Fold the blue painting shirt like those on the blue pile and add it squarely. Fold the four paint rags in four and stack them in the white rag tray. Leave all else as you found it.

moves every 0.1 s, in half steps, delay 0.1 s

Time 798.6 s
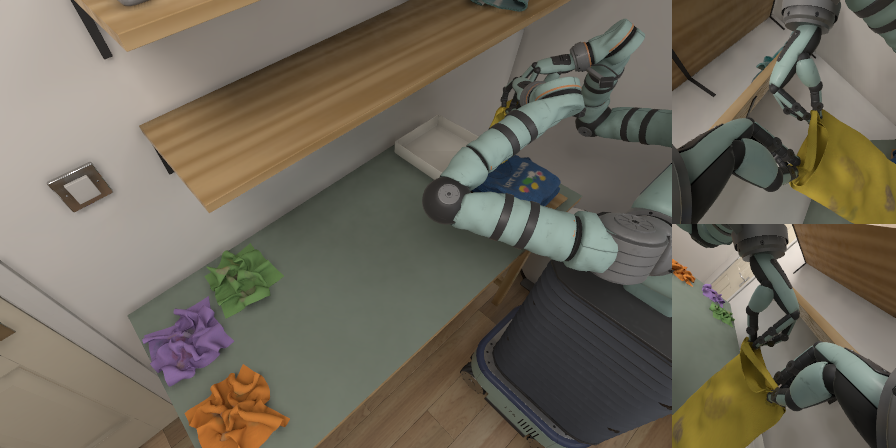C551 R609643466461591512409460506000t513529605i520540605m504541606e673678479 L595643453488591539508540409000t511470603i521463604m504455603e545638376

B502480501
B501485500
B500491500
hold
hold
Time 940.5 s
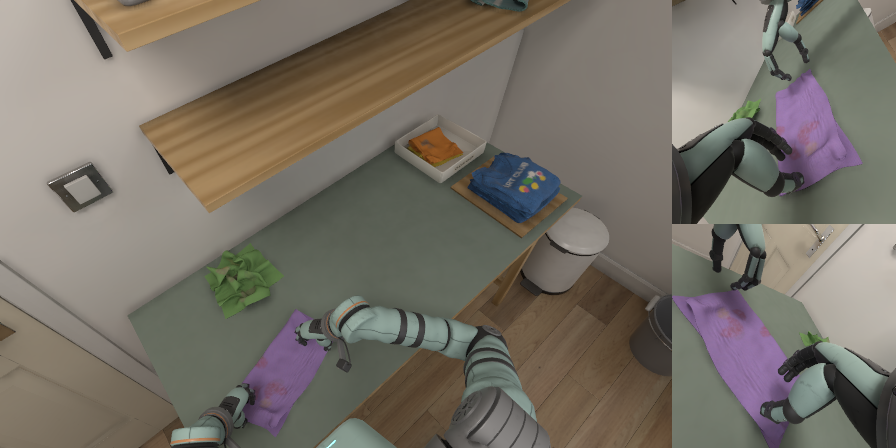C551 R469717333500600500408500539039t513513605i517566605m504565606e558702322 L433718301500600500479500402026t513479604i518442605m504440605e375655228

R477494459500536500500 L486494507498528499500e496466502
R477496459500534500500 L486494507498528499500
R478498461500534500500 L488496508498530499500
R478500464499536502500 L488498511497530497500
R478502464500536503500 L487500513497528497500
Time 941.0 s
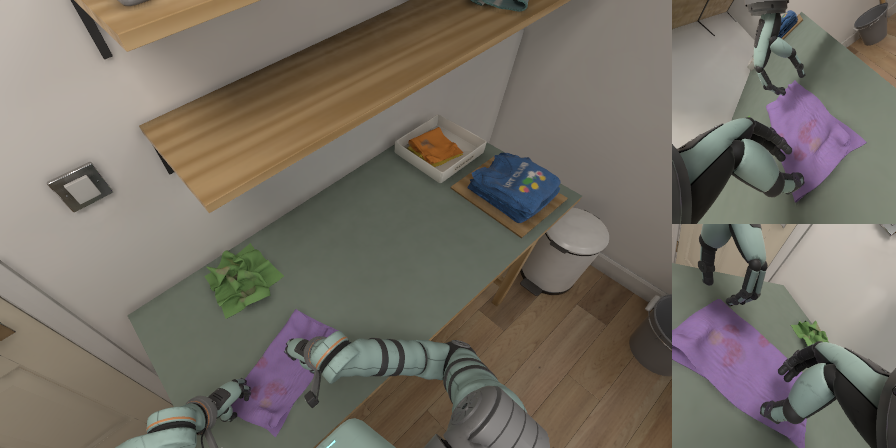C551 R463716322500600500426500567039t513513605i517566605m504565606e543710314 L429717303501600499453499412027t513480604i518441605m504441605e375646230

R480504462500536503500 L487502513497528497500
R480504462499534502500 L488502511497528497500
R478506461499534502500 L488502511498528496500
R477508459502536501500e447518435 L489506509498528496500
R474510457502536501500 L492508509497530497500
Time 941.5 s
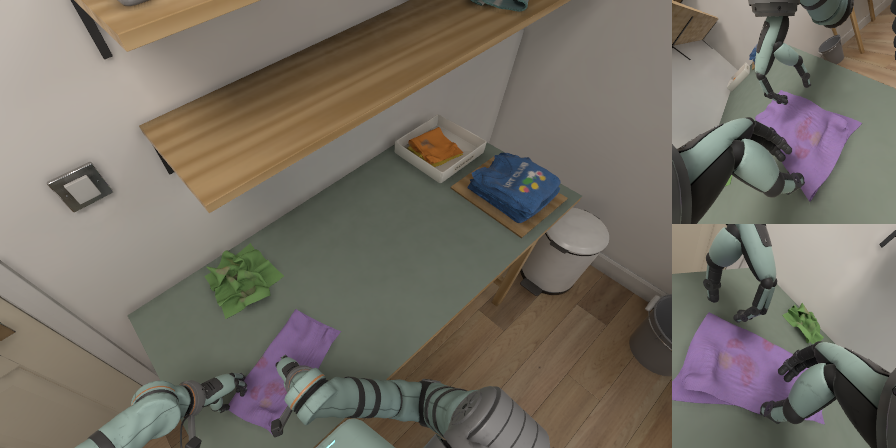C551 R457718312497600500453499588039t513513605i517566605m504565606e528718295 L425719307504600495431499427027t513480604i518441605m504441605e376649233

R469512456500534503500 L494510508497530497500
R469514456500528503500 L498510506498526496500
R471516457500520500500e468494473 L500512503498522496500
R473518464500510500500e476492501 L505516504498514499500
R476518472e486494514 L509518505
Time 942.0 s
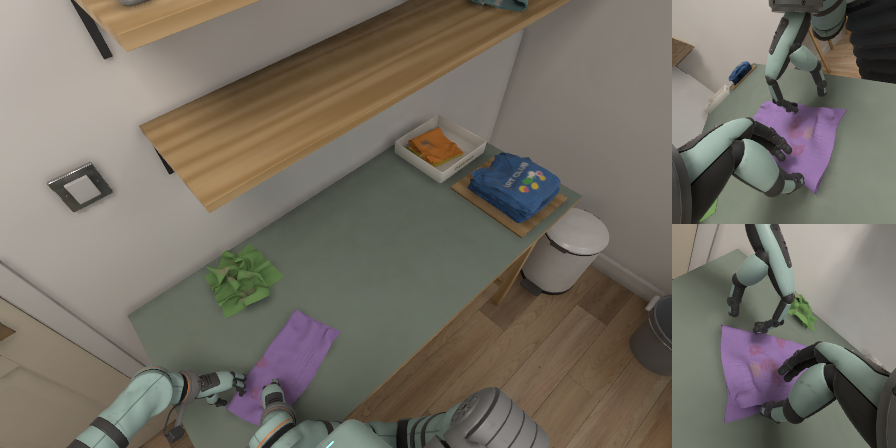C551 R448723300497600501478498597039t513513605i517566605m504565606e518718283 L424722308506599492416501446027t513480604i518441605m504441605e379657237

R487510484e491496514 L507512504
hold
hold
hold
hold
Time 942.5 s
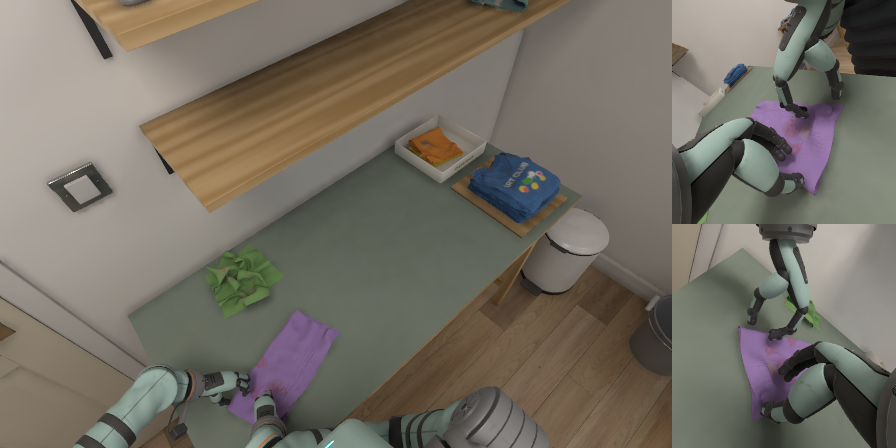C551 R445725297496600501478498598039t513513605i517566605m504565606e517718284 L425725309506599492415500447027t513480604i518441605m504441605e380658237

R501498498
L503498500
hold
L503496500
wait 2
R503502500 L503502500
R504506501 L503506500
R506510502e508498522 L500512500
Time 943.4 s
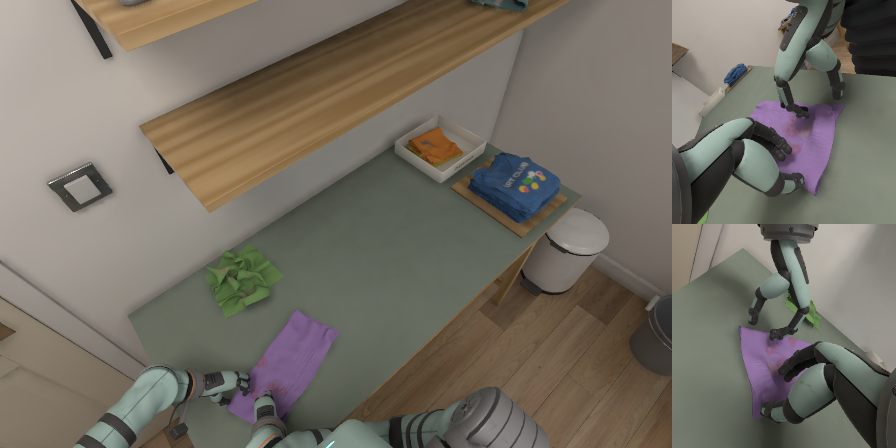C551 R445726297496600501478498597039t513513605i517566605m504565606e517718285 L425725309506599492415500447027t513480604i518441605m504441605e380659238

R506514502 L500514500
R504516501 L503516500500502500500
R503516500 L504516498
R503512500 L501512498
R503508500 L501508498
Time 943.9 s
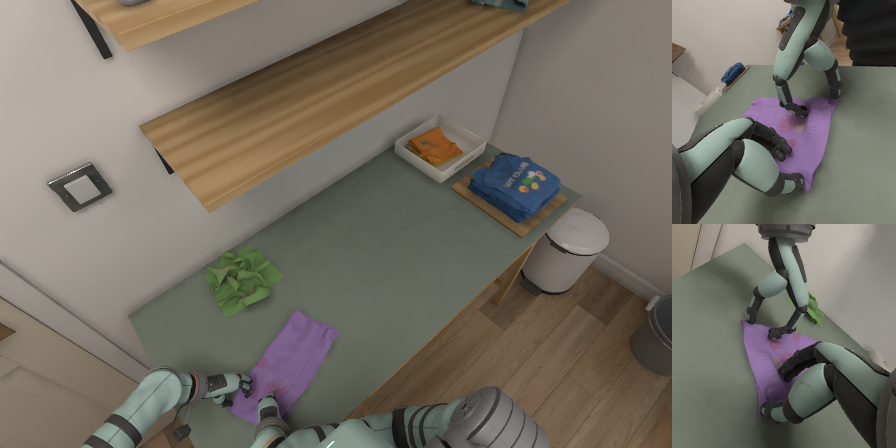C551 R446730298496600501478498597039t513513605i517566605m504565606e520718289 L425730309506599491415500448027t513480604i518441605m504441605e381662238

R501504498
hold
Rt500499500 Lm500499501
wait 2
R502504501t500503500i500497500m500497500 L503504500t500498500i500502500m500501501
R500504506t500505500i500495500m500495500 L504504501t500496500i500504500m500504500
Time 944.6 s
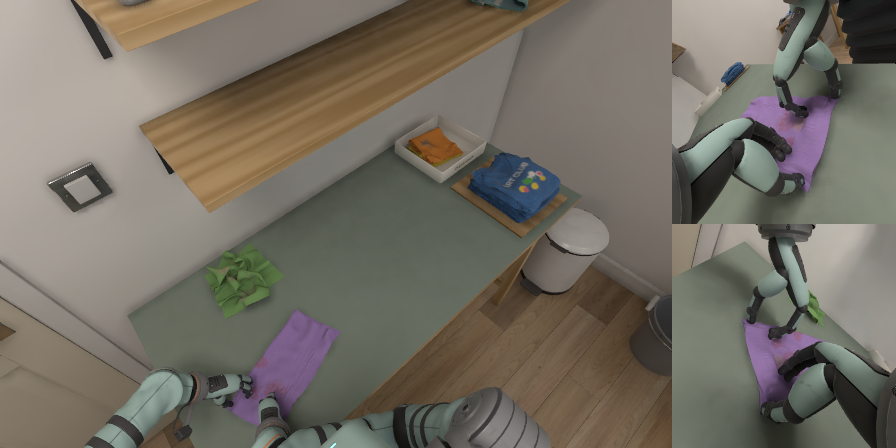C551 R446731298496600501478498597039t513513604i517565605m504565605e520717290 L425731310506599492415501448027t513481604i518441605m504442605e381662238

R499504507 L506502502
R499504507i500495500m500495500 L507504504t500495500i500504500m500504500
R502504507t500501500i500495500m500495500 L507504504t500495500i500504500m500504501
R501504508 L509504502t500499500i500504500m500503501
R499504507i500495500m500496500 L509504502i500504500m500504500
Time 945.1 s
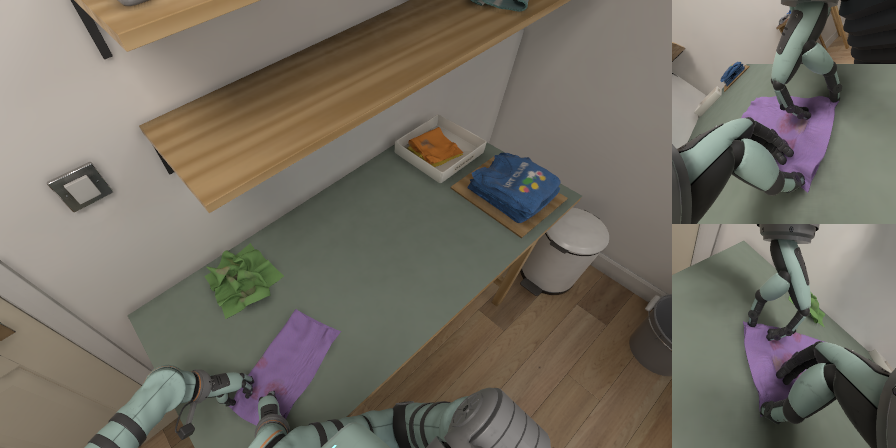C551 R446731299496600501478498597034t513512605i517558605m504559605e519717291 L426730310505599492415500448020t513480605i518447605m504448605e382662240

R499504507t500502500i500495500m500496500 L507504504i500504500m500504500
R501504508t500502500i501495500m500496501 Li500504500m500504500
R501504508i501495500m500496501 Li500504500m500504500
R500504506i500495500m500496501 Li500504500m500504500
R500504506i500495500m500496500 Li500505500m500504500
